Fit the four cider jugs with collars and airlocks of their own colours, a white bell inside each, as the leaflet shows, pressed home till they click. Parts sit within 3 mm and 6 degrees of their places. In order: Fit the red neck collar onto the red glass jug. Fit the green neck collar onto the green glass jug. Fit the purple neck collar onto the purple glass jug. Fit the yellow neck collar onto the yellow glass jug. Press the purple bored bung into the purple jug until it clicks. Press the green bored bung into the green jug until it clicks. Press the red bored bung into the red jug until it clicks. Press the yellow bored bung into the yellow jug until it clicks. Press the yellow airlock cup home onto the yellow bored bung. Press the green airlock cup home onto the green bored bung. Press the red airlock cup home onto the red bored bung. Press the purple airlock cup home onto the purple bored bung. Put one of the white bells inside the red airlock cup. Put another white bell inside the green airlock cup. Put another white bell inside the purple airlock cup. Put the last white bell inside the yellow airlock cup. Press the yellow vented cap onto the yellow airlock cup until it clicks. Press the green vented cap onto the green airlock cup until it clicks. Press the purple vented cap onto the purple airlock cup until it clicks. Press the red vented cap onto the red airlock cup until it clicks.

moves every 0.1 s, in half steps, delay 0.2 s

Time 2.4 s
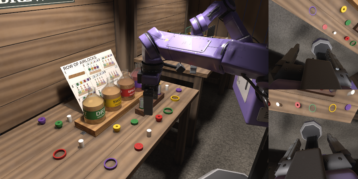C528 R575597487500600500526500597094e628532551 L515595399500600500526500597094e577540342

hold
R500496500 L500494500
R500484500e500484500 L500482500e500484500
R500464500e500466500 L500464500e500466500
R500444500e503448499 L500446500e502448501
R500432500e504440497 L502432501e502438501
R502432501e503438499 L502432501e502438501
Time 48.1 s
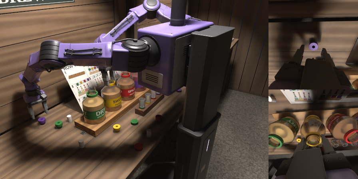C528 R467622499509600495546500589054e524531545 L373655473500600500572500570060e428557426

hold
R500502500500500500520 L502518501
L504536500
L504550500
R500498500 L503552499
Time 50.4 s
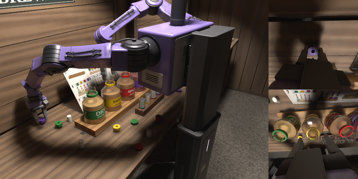C528 R467611500509600495546500589074e528525546 L374663473500600500572500570036e428561428

R534470624503498504500e567482576 L573416538e503430463
R538470638503496504500e577482580 L589404545e507424463
R540470641e582486578 L600398551e511424465
R539470643503496504500e584492574 L604396551499502497500e513426473
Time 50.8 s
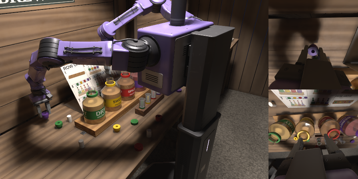C528 R472607519507600496544500590074e536523556 L384650478499600501572500570036e428552423

R539470643e586496568 L607400555e514430483
R538470645503496504500e587500562 L609404559e517434494
R538472645e583504556 L614410563e518438505
R540472646503496504500e582508550 L619418566e518440517
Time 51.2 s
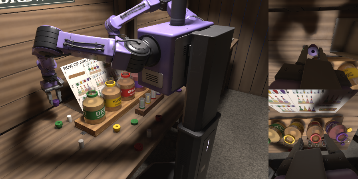C528 R477603537505600497543500590074e549522567 L397637485500600501572500569036e430541420

R538472645e578512546 L621424570500502500500e518442529
R538472645503496504500e573514541 L622432573e519444540
R538474645e569516536 L623436575e522446551
R538474645503496504500e563518531 L624442578e524448559
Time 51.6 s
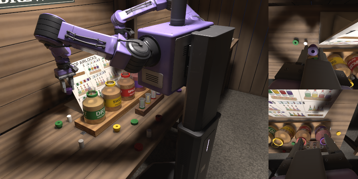C528 R482599559503600498541501591074e561523575 L415626495500600501573500569036e433532423

R536476646e556520527 L625446579e527452567
R535478647503498504500e546522524 L624450581e531456572
R533480646503498504500e537524520 L627454580499502497500e534458579
R530484643503496504500e529524518 L626458582e538462583
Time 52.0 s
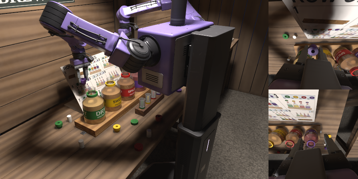C528 R488594583501600499540501592074e570526579 L435616508499600500573500569036e437524432

R524486621e518522512 L628460583e544466586
R520490596 L627462584500502500500e549470589
R513494560 L627466584e553474589
L627466584e558478589
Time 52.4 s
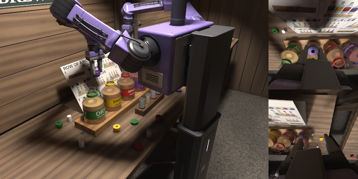C528 R492593600500600499538501592074e573530581 L452611519500600500573500568036e443519445

L627468584e562484590
L629470585e566488587
L629470585501502498500e570494587
L629472585e576500586
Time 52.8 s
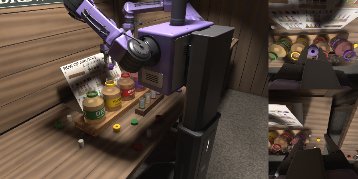C528 R493592604500600499538500592074e573531582 L473606533499600499574501568036e452516458

L630474586e579506585
L629476585e584512583
L623482582e584518579
L614490575e582524571
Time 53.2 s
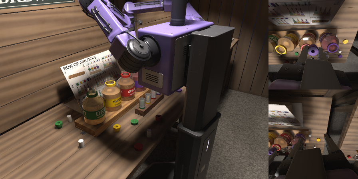C528 R493592604500600500538500592074e573530582 L492602546500600499574501567036e463516472

L590500560e567526556
L567508544503502499500e550524542
L538512526e528518524
hold
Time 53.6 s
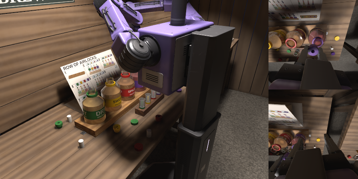C528 R493592604500600500538500592074e573530582 L505601555500600499574500567036e475520481

hold
hold
hold
hold
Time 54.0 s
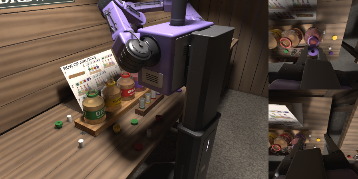C528 R493592604500600500538500592074e573530582 L507603557500600500575500566036e476521483

hold
L498500499
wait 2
L498510499
L497520501
L497532501
L499536502
L500532500
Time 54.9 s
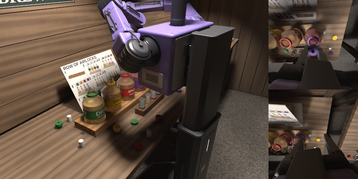C528 R493592604500600500538500592074e573531582 L507605557500600500575500566036e476522483

L500526500
hold
hold
hold
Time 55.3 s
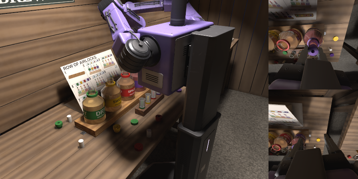C528 R493592604500600500538500592074e573531582 L506609557500600500575500566036e476523484

hold
L500512500
L500520500
L500528500
L500528500
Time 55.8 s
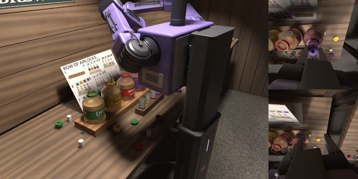C528 R493592604500600500538500592074e573531582 L507610557500600500575499566036e476524485

L500526500
L498526499
L498528499
hold
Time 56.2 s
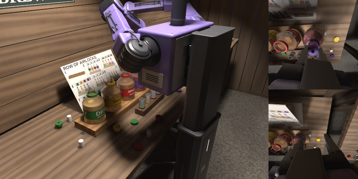C528 R493592603500600500538500592074e573530582 L507612557500600501575499567036e477525485

L498526499497500501500
hold
hold
hold
L498516499
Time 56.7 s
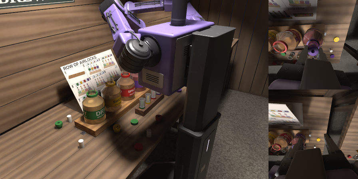C528 R493592603500600500538500592074e573531582 L507613557500600501574499567036e477525485

L498506499e495506502
L498502499
L498498499
hold
L498496499
hold
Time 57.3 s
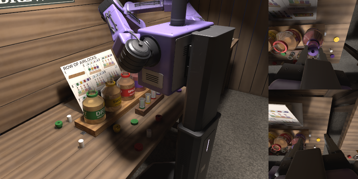C528 R493592604500600500538500592074e573531582 L507612557500600501574499567036e476525485

hold
L500500500500500500500
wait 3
L500500500500500500520
hold
hold
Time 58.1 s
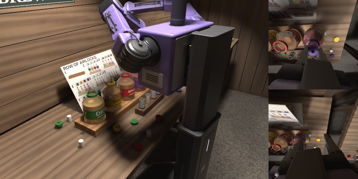C528 R493592604500600500538500592074e573530582 L507612557500600501574499567045e476525485

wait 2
L499486497
L497472496
L486464488
L469468474499498502504
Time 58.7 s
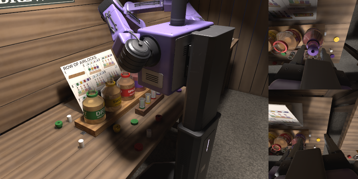C528 R493592604500600500538500592074e573530582 L506610557500600501574499567056e476524485

L441476449499490502500e456464452
L415482427498482499500e438456434
L395484409498474499500e426452415
L384486399498472499500e427452405
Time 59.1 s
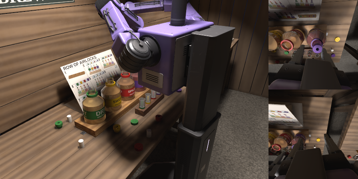C528 R493592604500600500538501592074e573531582 L500607551500600501572500569060e471519479

L384486396500470500500e430456399
L382488395500468500500e436462393
L382488395500468500500e439468391
L380490394498468499500e445476389
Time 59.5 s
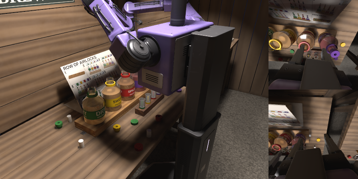C528 R492592604500600500538500592074e573531582 L483605537500600501561499579060e460512465

L380494394497470501500e451482390
L380500394497470501500e456490391
L382508395497470501500e459498393
L382514395497468501500e463504394
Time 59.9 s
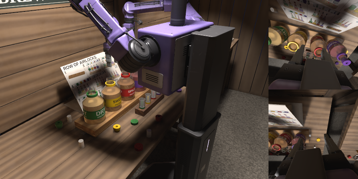C528 R493592604500600500538500592074e573531582 L465604521500600501548499588060e452509448

L382524395498468499500e464512400
L382532395500468500500e468518405
L383544398500470500500e471524413
L386552400499470502500e473530421
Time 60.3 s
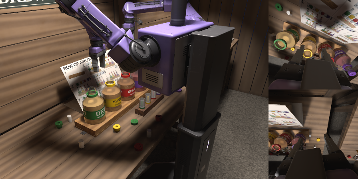C528 R493592604500600500538500592074e573531582 L448606506501600501533499594060e447510432

L389564404499470502500e472536432
L391572407497468501500e471542441
L397584410497468501500e472546452
L399592414497468501500e470550463
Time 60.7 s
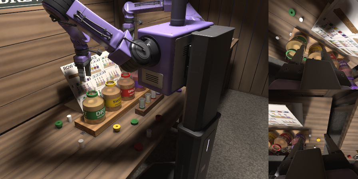C528 R493592604500600500538500592074e573531582 L430616490501600501516499599060e442515421

L404600417499470502500e471552470
L407604421499470502500e470556479
L410608423499470502500e470560483
L414610425499470502500e471564491
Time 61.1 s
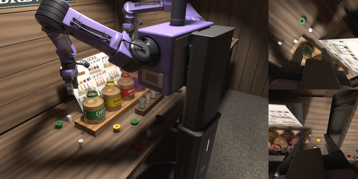C528 R493592604500600500538500592074e573530582 L415631478501600500500500600060e438523416

L418610429499472502500e471568495
L424608435499474502500
L441596449
L459578463
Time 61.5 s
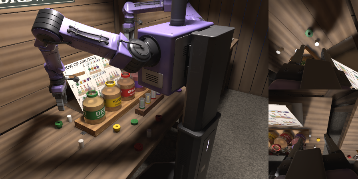C528 R493592604500600500538500592074e573531582 L405645469501600500487500599060e433533415

L477552480
L490530490
hold
hold
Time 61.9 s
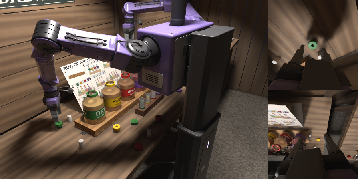C528 R492592604500600500538500592074e573530582 L399655464500600500483500599060e431539416

hold
L500500500
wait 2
L502516501
L503534499
L503546499500498500500
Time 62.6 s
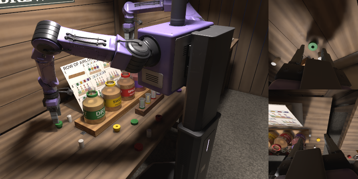C528 R493592604500600500538500592074e573530582 L399656464500600500483500599060e431539417

L503550499e492530514
L503536499
L500522500502500501500
hold
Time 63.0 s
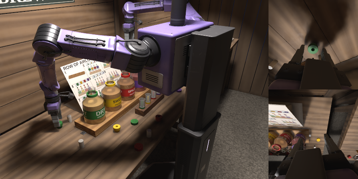C528 R492592604500600500538500592074e573531582 L400663464500600500482500598060e430544419

hold
hold
L502500501500500500460
L502500501500500500460
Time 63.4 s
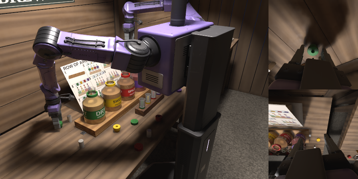C528 R493592604500600500538500592074e573531582 L400664464500600500483500598060e430544419

L502498501500500500460
L500498500500500500490
L500498500500500500490
L500500500500500500490
hold
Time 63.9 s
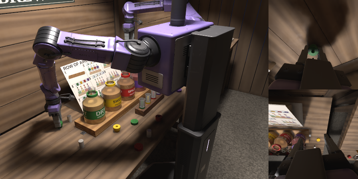C528 R493592604500600500538500592074e573531582 L400664464500600500483500598036e430544419

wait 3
L502484501
L503466502500502500500
L511436513500508500500
L519408524500514500500e517446477
L527384538500520500500e523436476
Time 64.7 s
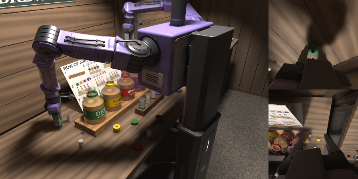C528 R492592604500600500538500592074e573531582 L400660465500600500483500599036e430542418

L533372544498522499500e525434475
L536366547498524499500e528434479
L536364550498526499500e529438482
L534362551498526499500
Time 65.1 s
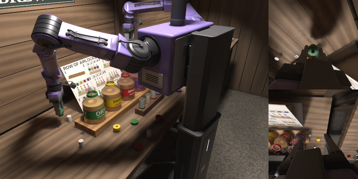C528 R493592604500600500538500592074e573531582 L404643471499600500494500600036e434532414

L532366550498526499500
L527386542500520500500
L520412534500514500500
L513446521
